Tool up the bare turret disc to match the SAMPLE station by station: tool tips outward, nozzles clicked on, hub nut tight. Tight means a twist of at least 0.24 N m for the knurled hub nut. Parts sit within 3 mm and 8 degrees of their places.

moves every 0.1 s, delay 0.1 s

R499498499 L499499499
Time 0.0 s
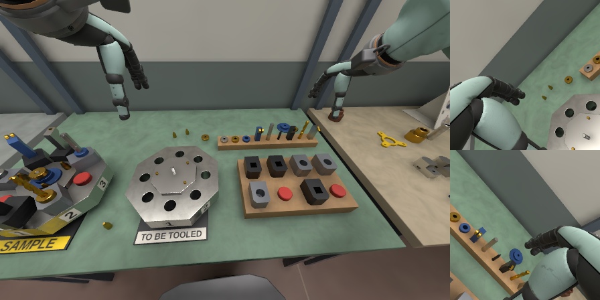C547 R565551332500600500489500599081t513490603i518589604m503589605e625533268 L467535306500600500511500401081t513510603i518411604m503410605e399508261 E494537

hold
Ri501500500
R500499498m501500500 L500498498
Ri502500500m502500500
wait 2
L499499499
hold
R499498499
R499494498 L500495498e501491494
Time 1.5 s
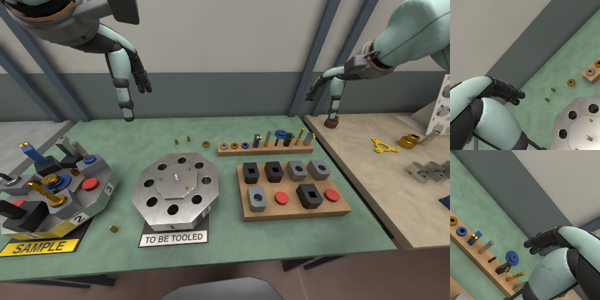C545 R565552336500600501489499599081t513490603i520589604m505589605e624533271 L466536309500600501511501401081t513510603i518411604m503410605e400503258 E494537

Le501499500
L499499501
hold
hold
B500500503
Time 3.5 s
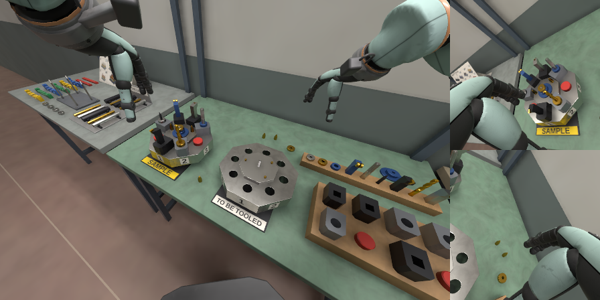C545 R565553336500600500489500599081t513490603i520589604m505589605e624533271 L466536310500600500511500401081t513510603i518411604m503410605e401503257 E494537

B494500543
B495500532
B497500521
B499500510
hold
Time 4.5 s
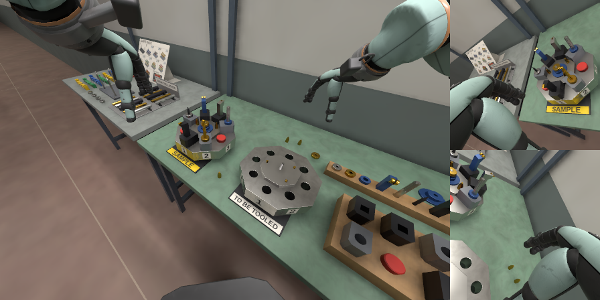C545 R565553336500600500489500599081t513490603i520589604m505589605e624533270 L466536310500600500511500401081t513510603i518411604m503410605e401503257 E494537

hold
hold
E494499
E473495
E443489
E416484
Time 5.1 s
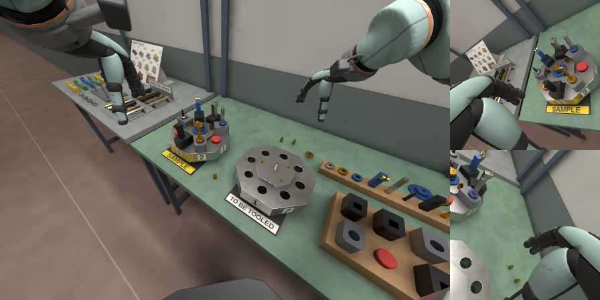C544 R553553341500600500479500598081t513490603i520589604m505589605e619533282 L458537305500600500521500402081t513510603i518411604m503410605e398503246 E488536

E404482
E415484
E443489
hold
hold
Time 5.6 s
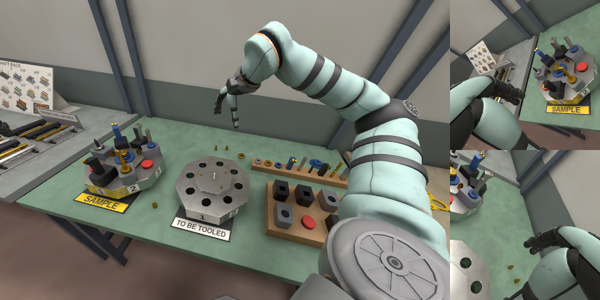C539 R505555351500600500443500582081t513490603i520589604m505589605e589536322 L431539281500600500557500418081t513510603i518411604m503410605e399505203 E465531

hold
hold
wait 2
R505500500500502500500t500502501i500495501m500498500 L498499492
R512501503500505500500t500507501i500490501m500492500 L495500483
R523504506500510500500t500512501i500486501m500488500 L490502472
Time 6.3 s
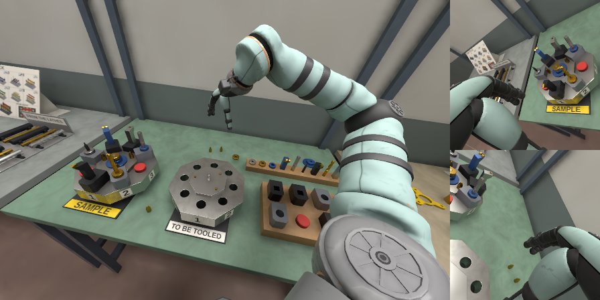C538 R506556352500600499444500583081t513490604i520586605m505588605e590535321 L430539278500600500558500419081t513510603i518411604m503410605e398506199 E464531

R533507510500515500500t500512501i500488500m500488500 L486503463
R542510513501519500500i500496500m500488500 L485503458
R548513516501522499500t500506499i500496500m500495500 L485503457
R551515518500523499500t500503498i500497500m500495500 L485504457
R551517518500523500500t500498500i500498500 L484504458
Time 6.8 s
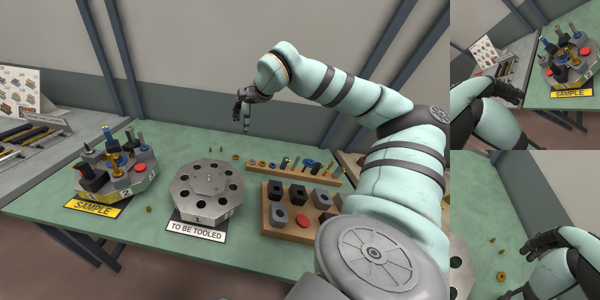C538 R527562360500600500475500597056t513505605i520573606m505573605e603533310 L422542258500600501558501419081t513510603i518411604m503410605e393515176 E464531

R551518518500523499500t500511500i500491500m500491499 L484504458
R552518518500523499500t500501500i500501500m500499500 L484503457
R552518518501523499500t501513499i500495500m500495499 L484503457
R551519518501523499500t500498499i500503499m500504500 L485504458
R550519518500523499500i500502500 L485504459
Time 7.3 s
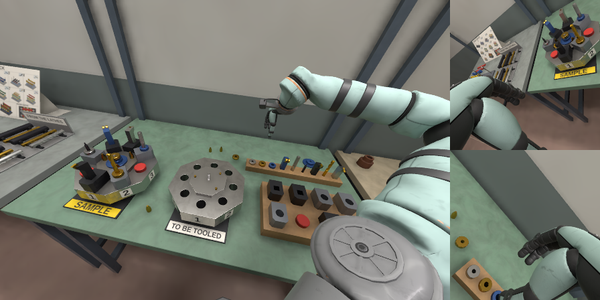C538 R555573371499600500518500598043t513512605i520568606m505567605e610529299 L413545235500600501558501419081t513510603i518411604m503410605e397531151 E464531

R550520518500523499500 L485503461
R550521518501523500500 L489502470
R550522518501523500500 L493501481
R550523518500522499500 L497500490
R550524518500522499500 Le498503501
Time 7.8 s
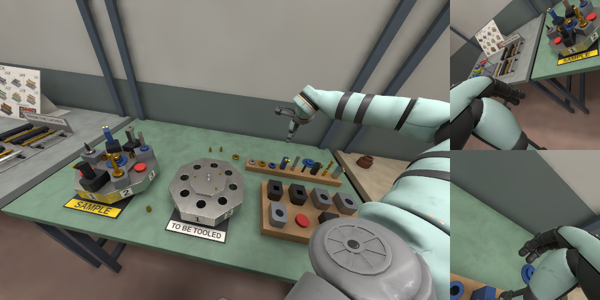C538 R583586381499600500558501581050t513508604i520571606m505571605e609530300 L407547220500600500558500419081t513510603i518411604m503410605e404542140 E464531

R549525518501522499500 L500498499
R548526518501522499500
R547527517500521499500
R546528516500521499500
R545532515501520499500
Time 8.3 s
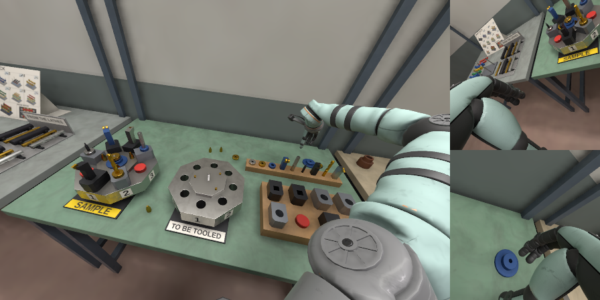C538 R610601391499600499586501551050t513508604i520571606m505571605e606539310 L407547219500600500558500419081t513510603i518411604m503410605e403543140 E464531

R542534515501519499500e483531526
R534534512501516498500e481532525
R524531509501511498500
R514525505501506499500
R505517502501503499500
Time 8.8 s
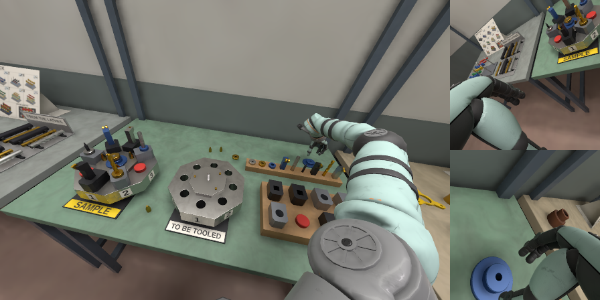C538 R629619398499600499597501524050t513508604i520571606m505571605e597555320 L407547219500600500558500419081t513510603i518411604m503410605e403543140 E464531

R501507499
hold
R499499499
hold
hold
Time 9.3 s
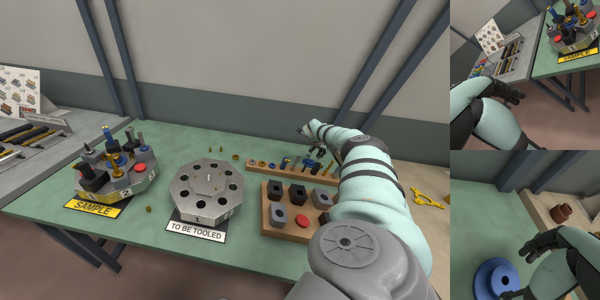C538 R630623398500600500598500522050t513508604i520571606m505571605e596557322 L407547219500600500558500419081t513510603i518411604m503410605e403543140 E464531

hold
R499497498 L500498498
R499496498 L500498497
hold
hold
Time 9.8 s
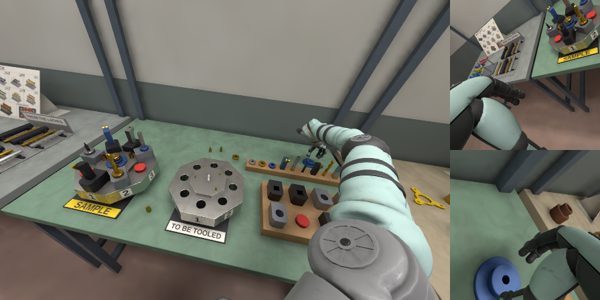C538 R629622398500600500598500522050t513508604i520571606m505571605e596557321 L407546219500600500558500419081t513510603i518411604m503410605e403543140 E464531

hold
hold
Re497497503
Re494492504
hold
Re494493503
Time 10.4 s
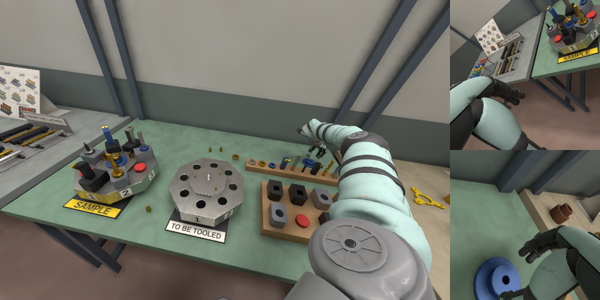C538 R629622398500600500598500522050t513508604i520571606m505571605e595555322 L407546219500600500558500419081t513510603i518411604m503410605e403543140 E464531

Re491491505
Re491492505
Re492495506
Re491495506
Re492495504
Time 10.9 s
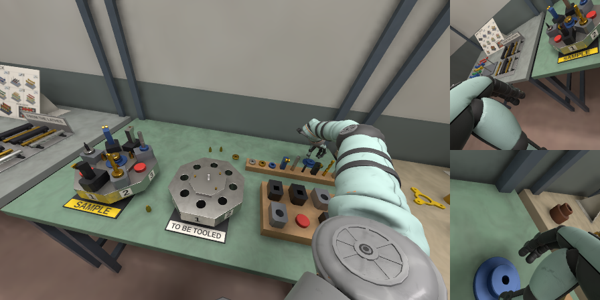C538 R629622398500600500598500522050t513508604i520571606m505571605e590550325 L407546219500600500558500419081t513510603i518411604m503410605e403543140 E464531

Re493497505
hold
hold
hold
R501502498
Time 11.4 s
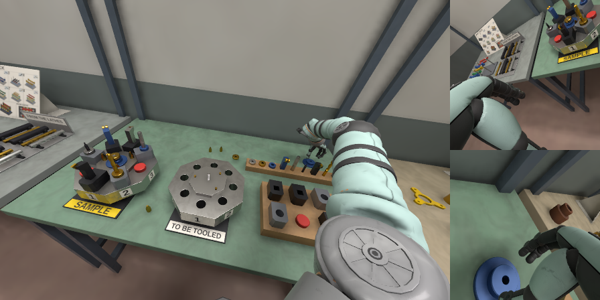C538 R630622398500600500598500522050t513508604i520571606m505571605e589549326 L407546219500600500558500419081t513510603i518411604m503410605e403543140 E464531

R502507498
R501512499
R501516499
R500513499e500514501
R500507499e502510499
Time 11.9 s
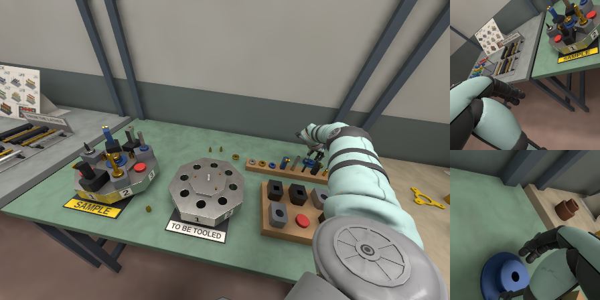C538 R630629398500600500598500522050t513508604i520571606m505571605e588555326 L407546219500600500558500419081t513510603i518411604m503410605e403543140 E464531

R500503499
hold
hold
Rt499504501i500498500m500498501
Rt499509501i500493500m500492501
R500500499t500512500i500489499m500497500
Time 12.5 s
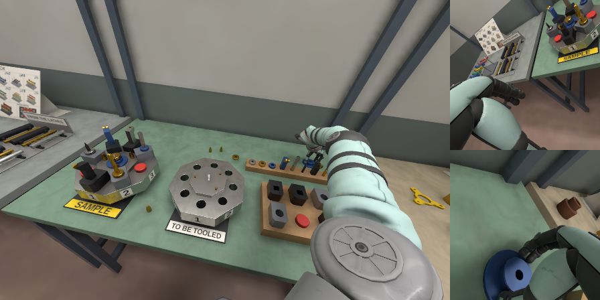C538 R630630398500600500598500522049t513509604i520570606m505571605e588557327 L407547219500600500558500419081t513510603i518411604m503410605e403543140 E464531

Rt500501500i500498500m500499500
Rt500504499m500497499
Rt500505499i500504500m500496499
Rt500508499i500499500m500494499
Rm500493499
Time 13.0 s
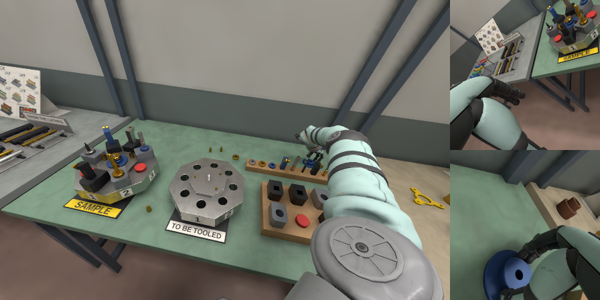C538 R630630398500600500598500522044t513511604i520565605m505571606e589557327 L407547219500600500558500419081t513510603i518411604m503410605e403543140 E464531

Rt500505500i500501500m500495500
Rt500501500i500504500m500498500
Rt500497500i500506500m500500499
hold
Rt500497500
R500500499t500497500
R500496499t500496500m500500501
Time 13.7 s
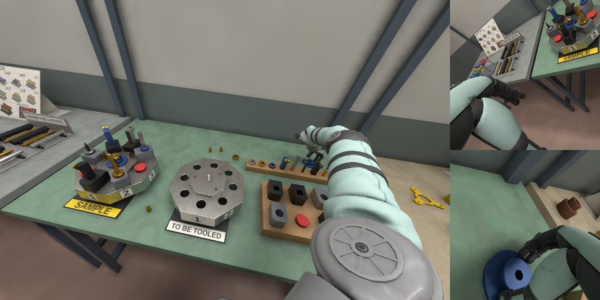C538 R630630398500600500598500522048t513509604i520571605m505571605e588557327 L407546219500600500558500419081t513510603i518411604m503410605e403543140 E464531

R500491499
R500485499t500499500
R500482498t500501500
R499485496
R498489496
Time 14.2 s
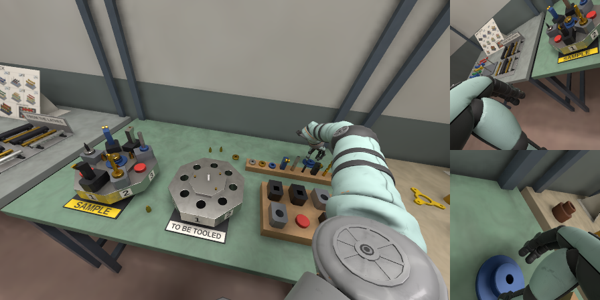C538 R630624398500600500598500522051t513507604i520571605m505571606e590551325 L407546219500600500558500419081t513510603i518411604m503410605e403543140 E464531

R498493497e504497498
Re503500498
hold
hold
hold
hold
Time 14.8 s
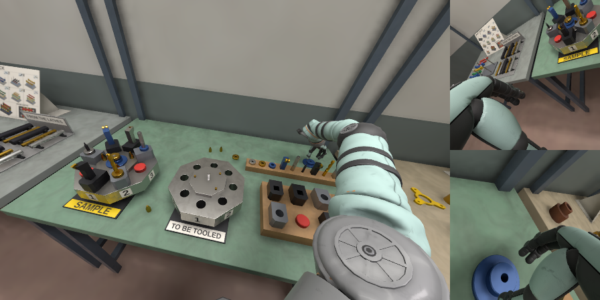C538 R630622397500600500598500522050t513508604i520571605m505571606e591550324 L407546219500600500558500419081t513510603i518411604m503410605e403543140 E464531

hold
R501498499
hold
R500498498
hold
hold
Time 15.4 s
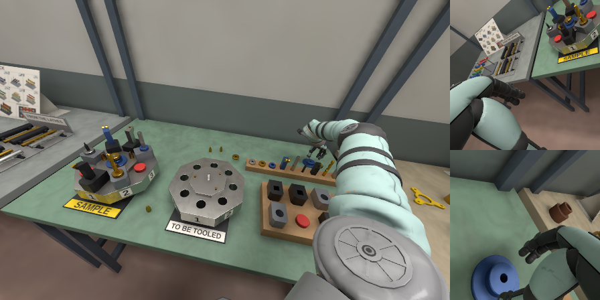C538 R630622397500600500598500522050t513508604i520571605m505571606e592550324 L407546219500600500558500419081t513510603i518411604m503410605e403543140 E464531

R500497501
R500497503
hold
hold
hold
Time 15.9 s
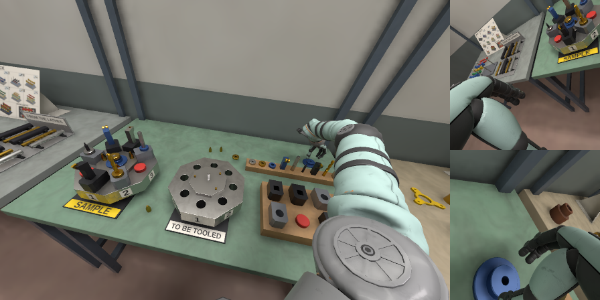C538 R630622398500600500598500522050t513508604i520571605m505571606e591551325 L407546219500600500558500419081t513510603i518411604m503410605e403543140 E464531

R501502499
R501507499
R500512499
R500515499
R500512499
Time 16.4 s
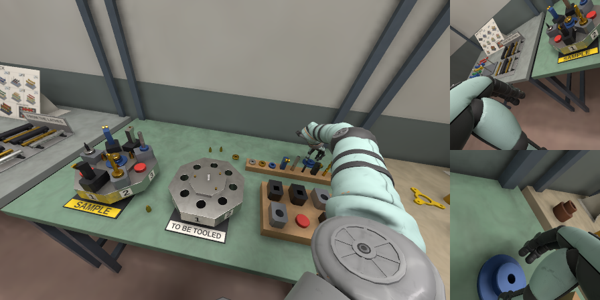C538 R630628398500600500598500522050t513508604i520571605m505571606e589555326 L407546219500600500558500419081t513510603i518411604m503410605e403543140 E464531

R500507499
R500502499
hold
hold
R500500499t499503500i500497500
Rt499509500i500492500
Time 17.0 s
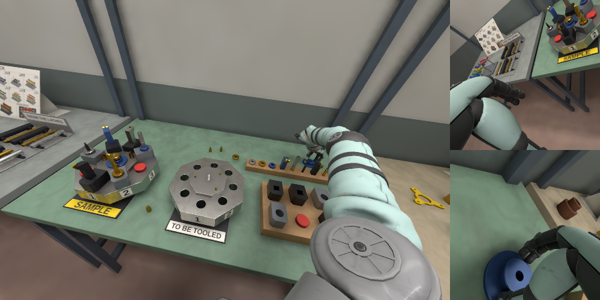C538 R630630399500600500598500522050t513508604i520570605m505571606e589557326 L407546219500600500558500419081t513510603i518411604m503410605e403543140 E464531

Rt499512500i500488500
R500500499t500505500i500499500m500497499
Rt500505499i500500499m500496499
Rt501506499m500494499
Rt501510499i500497500m500493500
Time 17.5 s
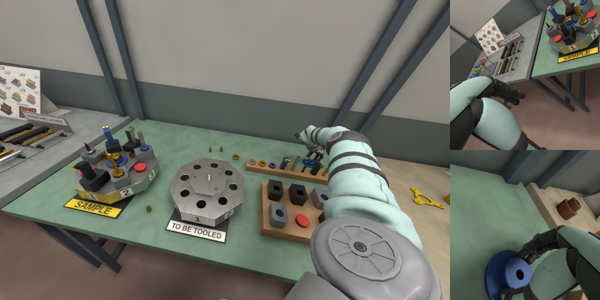C538 R630630399500600500598500522041t513513604i520566605m505567605e589557327 L407546219500600500558500419081t513510603i518411604m503410605e403543140 E464531

Rm500495500
Rt500505500i500498500m500499500
Rt500498500i500503500m500503500
Rt500493500i500506500m500506500
Rt500492500i500506500m500506500
Rt500493500i500506500m500505500
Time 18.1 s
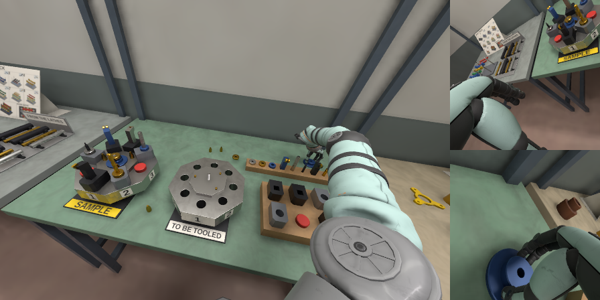C538 R630630399500600500598500522043t513512604i520568605m505568605e589557326 L407546219500600500558500419081t513510603i518411604m503410605e403543140 E464531

Rt500494500m500504500
hold
R500499499
R500495499t500501500i500499500m500502501
R501490499t500502500
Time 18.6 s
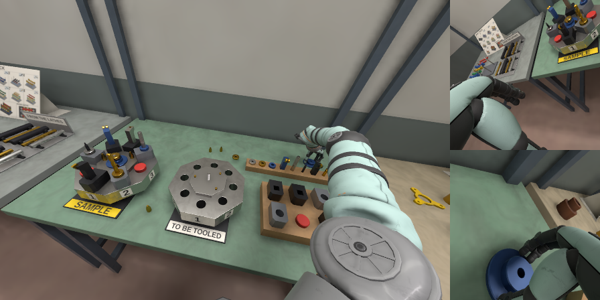C538 R630630398501600500598500522054t513506604i520572605m505572605e589556326 L407546219500600500558500419081t513510603i518411604m503410605e403543140 E464531

R500485499m500499500
R499482498i500499500
R499484496m500498500
R499489495
R499494497
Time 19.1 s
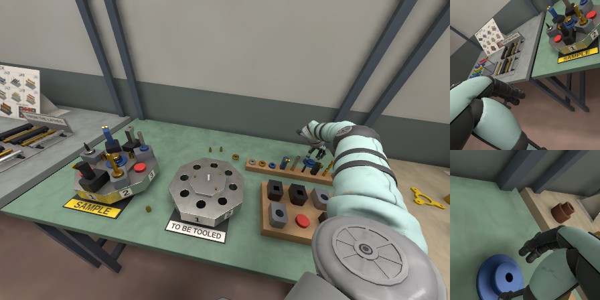C538 R630623398500600500598500522051t513507604i520571605m505571605e591551324 L407546219500600500558500419081t513510603i518411604m503410605e403543140 E464531

hold
hold
hold
R501497499
R502495500
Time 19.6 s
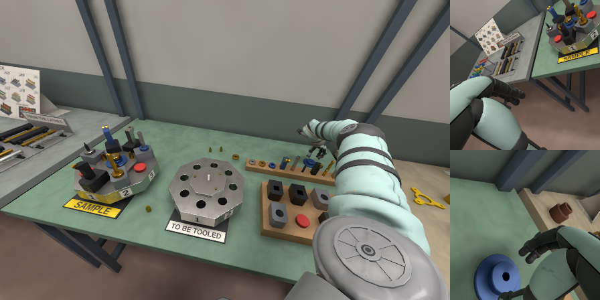C538 R630622398500600500598500522051t513507604i520571605m505570605e591550324 L407546219500600500558500419081t513510603i518411604m503410605e403543140 E464531

R502497501
R502500501
hold
hold
R500498499
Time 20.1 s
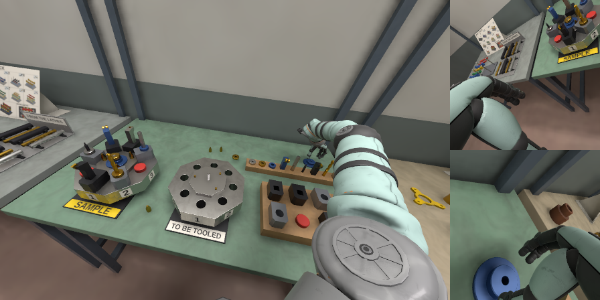C538 R631622399500600500598500522051t513507604i520571605m505570605e591552325 L407546219500600500558500419081t513510603i518411604m503410605e403543140 E464531

hold
hold
R500502499
R500507499
R500512499
R500514499
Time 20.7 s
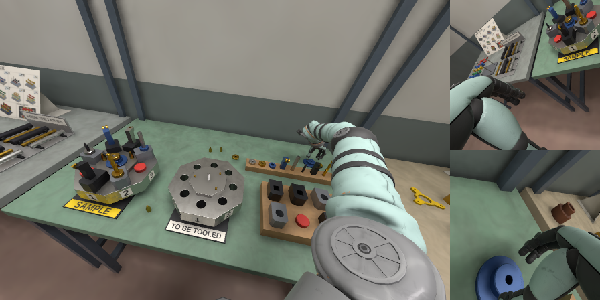C538 R631626399500600500598500522051t513507604i520571605m505570605e590555326 L407546219500600500558500419081t513510603i518411604m503410605e403543140 E464531

R500512499
R500507499
R500502498
hold
R500500499
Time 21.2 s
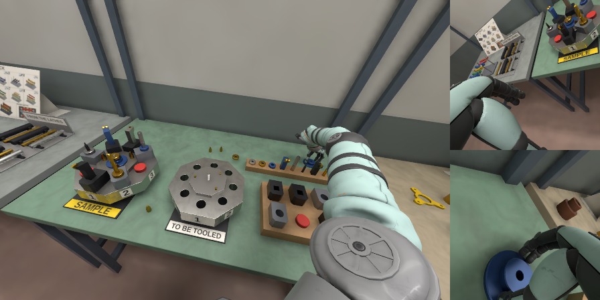C538 R631630399500600500598500522051t513508604i520571605m505571605e589558326 L407546219500600500558500419081t513510603i518411604m503410605e403543140 E464531

Rt499504500i500497500
Rt499509500i500491500
Rt499506500i500494500
Rt500506500i499499500m500497500
Rt500506500i499499500m500496500
Rt500509499i499497499m500494499
Rt500507500i500498500
Rm500495499
Rt500504500i500501501m500496500
